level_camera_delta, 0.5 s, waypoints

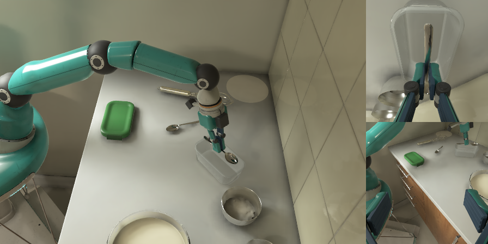R -398 647 404, 55 31 78, 82 0 -57, 96. L 161 861 738, 26 95 -20, 76 -7 64, 5. Camera 956, 5 72 69, 100 -6 0

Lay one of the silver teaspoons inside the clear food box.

R499499500500500500500 L510501502500500498495
